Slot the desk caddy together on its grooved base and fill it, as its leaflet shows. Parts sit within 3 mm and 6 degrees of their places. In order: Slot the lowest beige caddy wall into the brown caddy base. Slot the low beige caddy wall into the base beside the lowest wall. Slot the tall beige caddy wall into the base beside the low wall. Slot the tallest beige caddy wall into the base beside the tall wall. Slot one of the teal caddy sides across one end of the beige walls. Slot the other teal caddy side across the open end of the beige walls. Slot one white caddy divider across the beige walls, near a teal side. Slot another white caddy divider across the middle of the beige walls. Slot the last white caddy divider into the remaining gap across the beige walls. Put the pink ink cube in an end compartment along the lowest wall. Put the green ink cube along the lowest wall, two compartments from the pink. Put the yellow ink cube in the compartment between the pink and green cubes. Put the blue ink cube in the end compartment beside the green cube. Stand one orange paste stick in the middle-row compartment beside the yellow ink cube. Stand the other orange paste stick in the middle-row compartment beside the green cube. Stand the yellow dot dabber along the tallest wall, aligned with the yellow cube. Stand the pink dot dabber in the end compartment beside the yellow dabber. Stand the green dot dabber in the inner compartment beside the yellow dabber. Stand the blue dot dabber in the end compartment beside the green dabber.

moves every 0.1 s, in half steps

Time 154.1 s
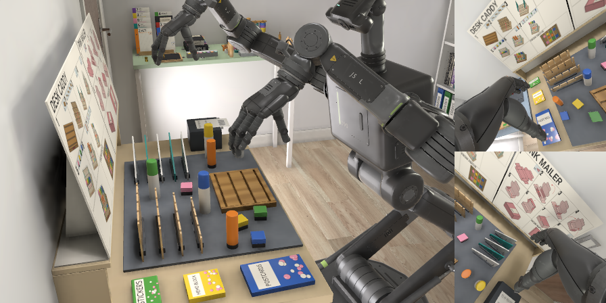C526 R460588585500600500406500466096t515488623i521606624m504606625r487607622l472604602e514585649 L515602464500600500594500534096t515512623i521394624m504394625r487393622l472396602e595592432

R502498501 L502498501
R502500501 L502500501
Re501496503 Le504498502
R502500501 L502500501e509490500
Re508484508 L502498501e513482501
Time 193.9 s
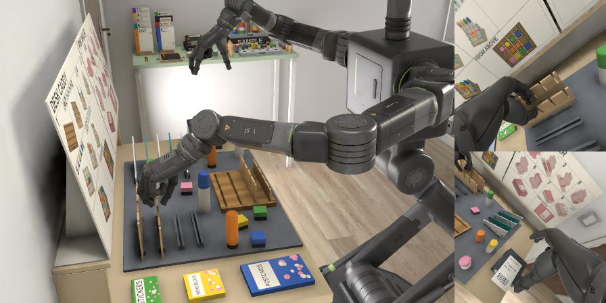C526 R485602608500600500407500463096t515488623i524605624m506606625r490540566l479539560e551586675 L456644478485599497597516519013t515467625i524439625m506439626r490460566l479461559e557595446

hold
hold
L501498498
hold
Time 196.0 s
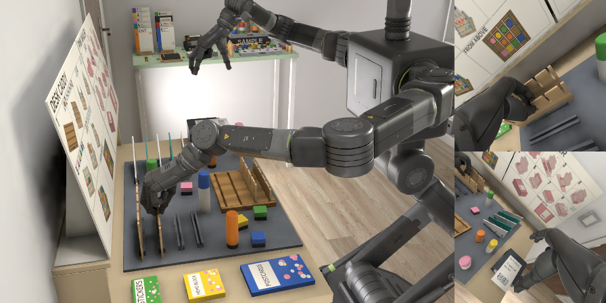C526 R485602608500600500407500463096t515488623i524605624m506606625r490540566l479539560e551586675 L456651478485599497597516520000t515459624i524446625m506446625r490460561l479460555e557597447

Lr500500497l500500498
hold
Lr500499497l500499498
L503494499
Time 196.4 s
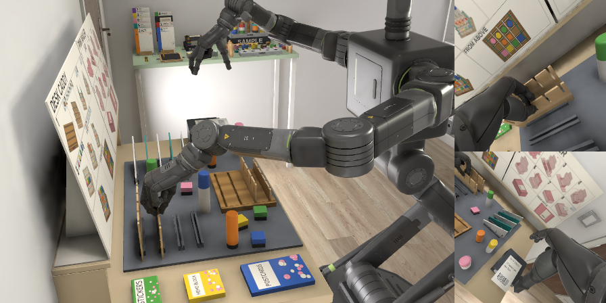C526 R485602608500600500407500463096t515488623i524605624m506606625r490540566l479539560e551586675 L456651478485599497597516520000t515459624i524446625m506446625r490460558l479460553e557597447

L503486499
L501472498t503482493r500499499l500499499
L501456498
L503438499
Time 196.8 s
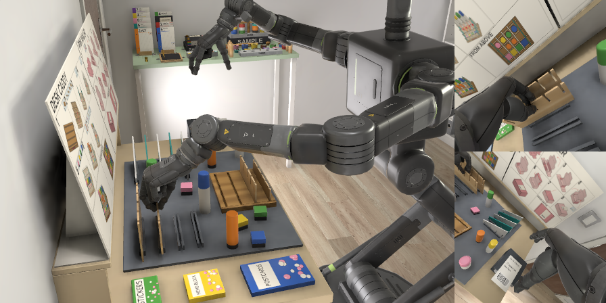C526 R485602608500600500407500463096t515488623i524605624m506606625r490540566l479539560e551586675 L456646478485599497597516520000t515459624i524446625m506446625r490459557l478459551e557595446

L503428499r499499499
L503424499
L503438499
L502456501
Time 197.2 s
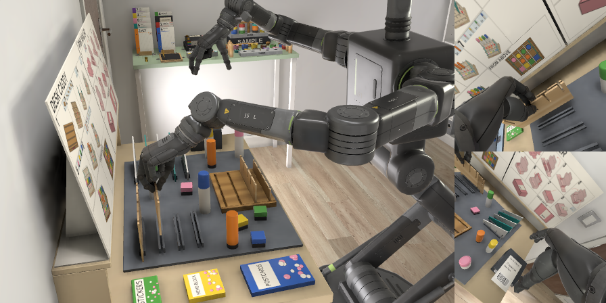C526 R485602608500600500407500463096t515488623i524605624m506606625r490540566l479539560e551586675 L456633478484599497597516520000t515459624i524446625m506446625r490458556l478459551e557590446

L505462502e497478503
L508450506e503470499
L520436520
L538434538498500499500
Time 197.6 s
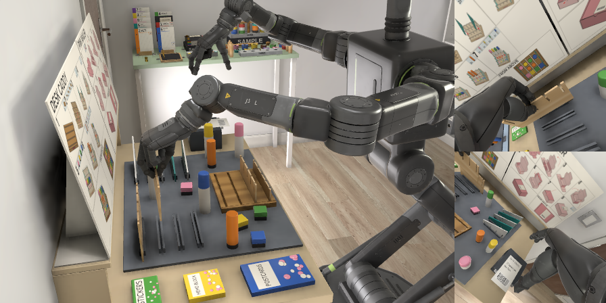C526 R485602608500600500407500463096t515488623i524605624m506606625r490540566l479539560e551586675 L457624479485599497597516520000t515459624i524446625m506446625r490458556l478459551e557585445

L556444562499500497500
L570464575499500497500
L577484584499500497500
L578494585497500497500e497480507
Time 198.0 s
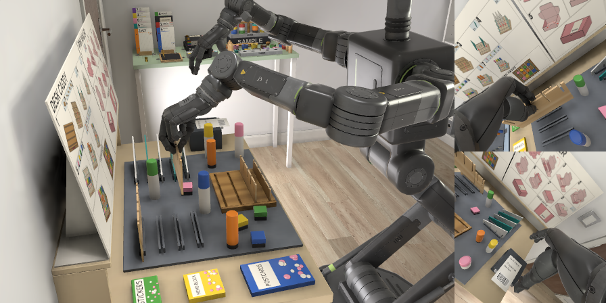C526 R485602608500600500407500463096t515488623i524605624m506606625r490540566l479539560e551586675 L470616493486599496597515520000t515459624i524446625m506446625r490458556l478459551e558580445

L579498587498500495500
L579498587
L579500587500500496500
L580502586
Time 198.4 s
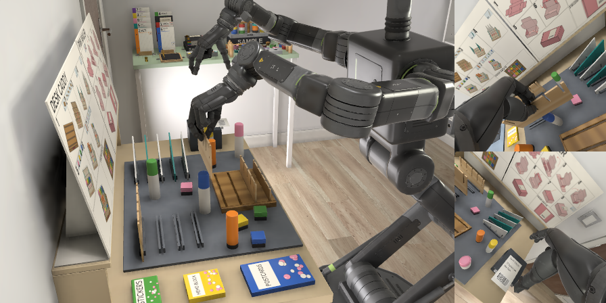C526 R485602609500600500407500463096t515488623i524605624m506606625r490540566l479539560e551586675 L485616510488599494597513520000t515459624i524446625m506446625r490458556l478459551e556577449

L577510584498500495500e471490542
L570524579i498510496r500499500e471496542
L558542563e474506539
L540554539
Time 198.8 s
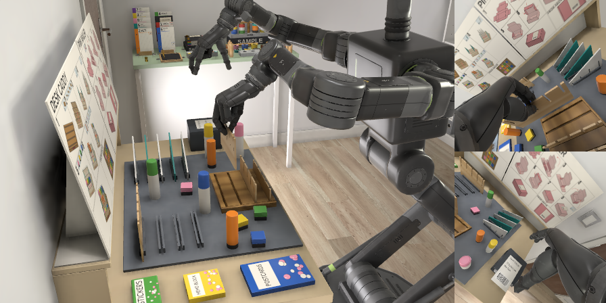C526 R485602609500600500407500463096t515488623i524605624m506606625r490540566l479539560e551586675 L499621525489599493597512520000t515459624i524446625m506446625r490457556l478459551e550577457

L522554519
L511540505
L504532502
L503542499
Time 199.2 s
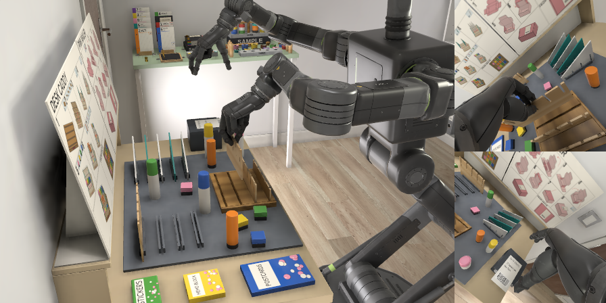C526 R485602608500600500407500463096t515488623i524605624m506606625r490540566l479539560e551585675 L502630528490599494597511520000t515460624i524446625m506446625r490457556l478459551e549582458

L503552499
L501552498
L501544498
L501534498e497514501
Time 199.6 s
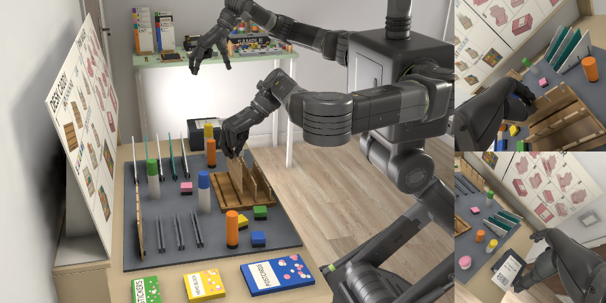C526 R485602608500600500407500463096t515488623i524605624m506606625r490540566l479539560e551585675 L502640528490599494597511520000t515460624i524446625m506446625r490457556l478459551e548588458

L503522499
hold
hold
hold
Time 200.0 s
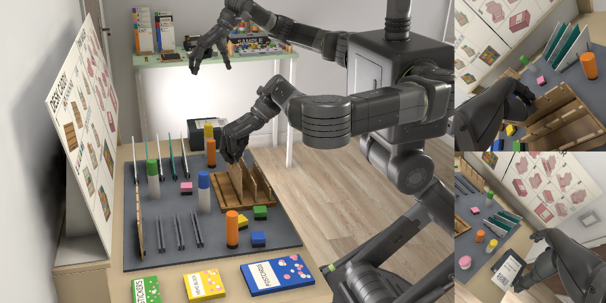C526 R485602609500600500407500463096t515488623i524605624m506606625r490540566l479539560e551586675 L502643528490599494597511520000t515460624i524446625m506446625r490457556l478459551e548589459

hold
L503502497499502502500
L503508499
L503510499
L503506499
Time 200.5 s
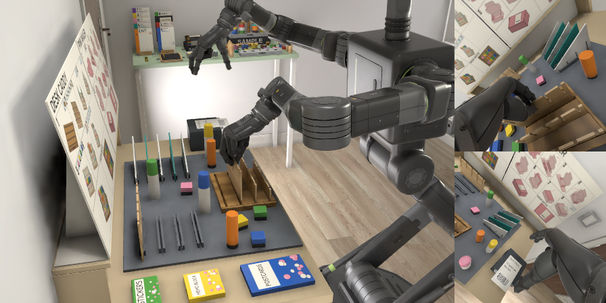C526 R485602608500600500407500463096t515488623i524605624m506606625r490540566l479539560e551586675 L502645528489599493597512519000t515460624i524446625m506446625r490457556l478459551e548590459

L503506499
L503508499502500501500i497511495m500508496
L502508501
L502508501502500501500
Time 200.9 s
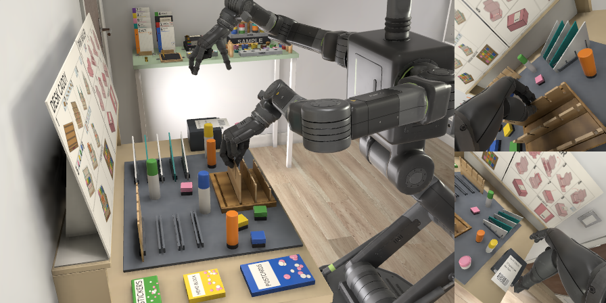C526 R485602608500600500407500463096t515488623i524605624m506606625r490540566l479539560e551586675 L502647528489599494597512519000t515460624i524447625m507446625r490457556l478459551e548591459

L503506499504500502500
L503506497505500502500
L504508495506500501500
L502510495504500500500
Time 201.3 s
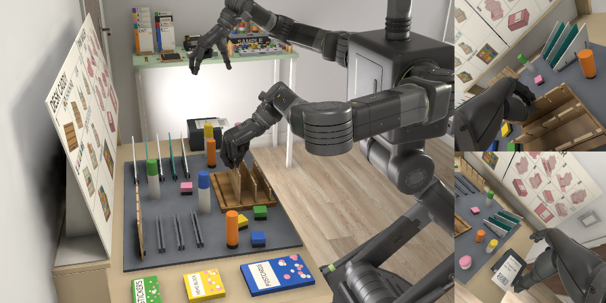C526 R485602608500600500407500463096t515488623i524605624m506606625r490540566l479539560e551586675 L502647528488599497597513519000t515460624i524447625m507446625r490457556l478459551e549592457

L502514495
hold
L503516497
hold
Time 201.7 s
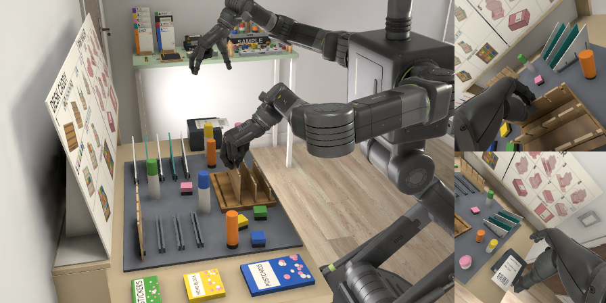C526 R485602609500600500407500463096t515488623i524605624m506606625r490540566l479539560e551586675 L502647528487599498597513520000t515460624i524447625m507446625r490457556l478459551e549593457

hold
hold
L503500497
L503490497
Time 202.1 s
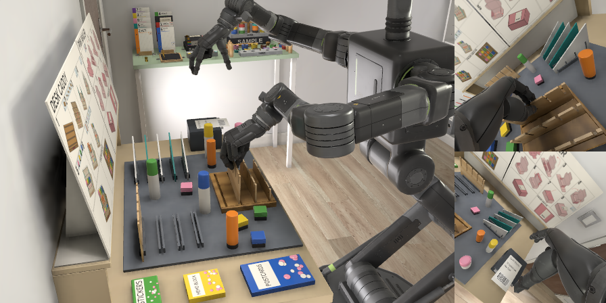C526 R485602609500600500407500463096t515488623i524605624m506606625r490540566l479539560e550586675 L502648528488599498597512520000t515460624i524447625m507446625r490457556l478459551e549593457

L501480498
L500472500t504481493i497510496
L502478501
Le499488502
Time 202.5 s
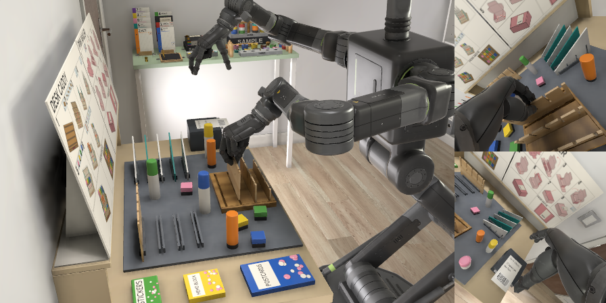C526 R485602608500600500407500463096t515488623i524605624m506606625r490540566l479539560e550586675 L502644528488599498597512520000t515460625i524447625m507446625r490457556l478459551e549591457

L503496499
hold
hold
hold
L501502498497496497500
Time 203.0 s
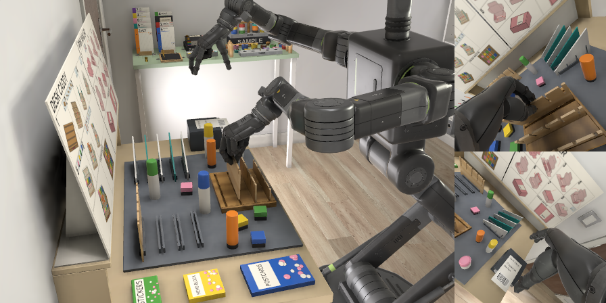C526 R485602608500600500407500463096t515488623i524605624m506606625r490540566l479539560e551586675 L502644528488599498597512519000t515460625i524447625m507446625r490457556l478459551e549590457

L501504498494494493500
L503502499494496493500
L503498499497498497500
hold
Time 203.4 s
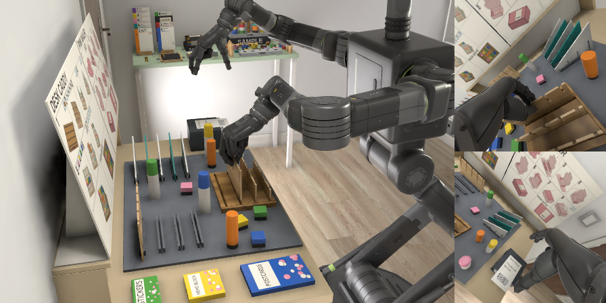C526 R485602609500600500407500463096t515488623i524605624m506606625r490540566l479539560e551586675 L502645528492600494597509522000t515460625i524447625m507446625r490457556l478459551e548590459

hold
L503500497
hold
L503504499
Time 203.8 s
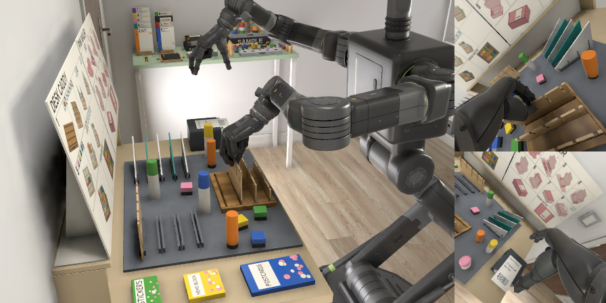C526 R485602608500600500407500463096t515488623i524605624m506606625r490540566l479539560e551586675 L502645528492600494597509522000t515460625i524447625m507446625r490457556l478459551e548590459

L503504499
L503506499
L501508498t505481492
L500508500
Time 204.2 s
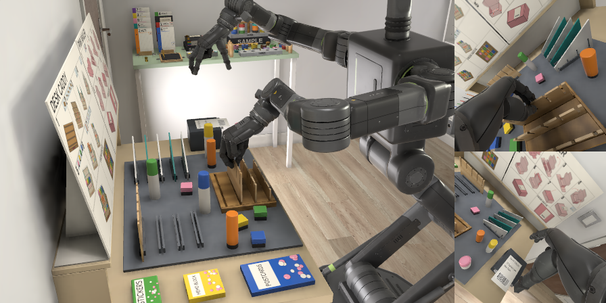C526 R485602608500600500407500463096t515488623i524605624m506606625r490540566l479539560e551586675 L502647528492600494597509522000t515460625i524446625m507446625r490457556l478459551e548591459

L502508501503500499500
L503506499504500500500
L502506496505500502500
L502506495505500502500
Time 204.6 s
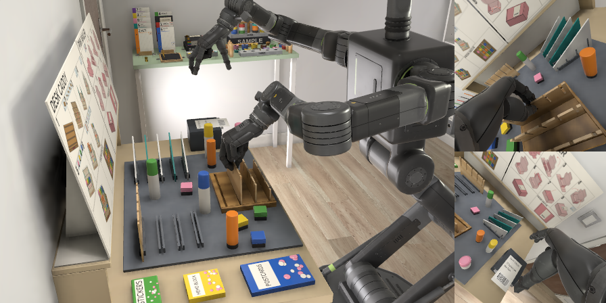C526 R485602608500600500407500463096t515488623i524605624m506606625r490540566l479539560e551586675 L502648528492600497597509522000t515460624i524446625m507446625r490457556l478459551e548592458

L504506495
L504504495504500502500
L503504497502500501500
hold
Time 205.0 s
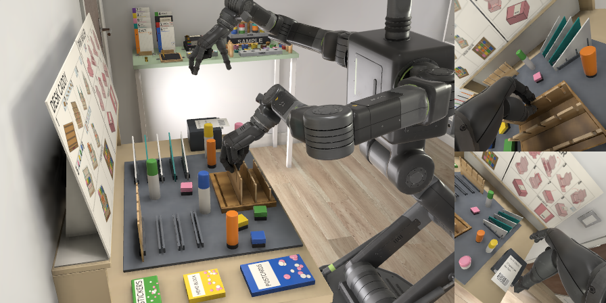C526 R485602608500600500407500463096t515488623i524605624m506606625r490540566l479539560e551586675 L502650528491600499597509522000t515460624i524446625m507446625r490457556l478459551e549594457

L501500498
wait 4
Lt504486495i498508497m499506497
Lt501495498i499503499m500502499
Lt500501500i500499500m500499500
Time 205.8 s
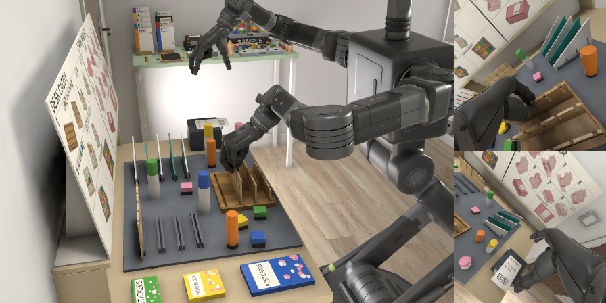C526 R485602608500600500407500463096t515488623i524605624m506606625r490540566l479539560e551586675 L502650528492600499597508522000t515460625i524446625m507446625r490457556l478459551e549594457

Lt500501500i500499500m500499500
Lt500501500i500498500m500498500
Lt500502500i500498500m500498500
Lt500503500i500497500m500497500
Lr500501501l500501501
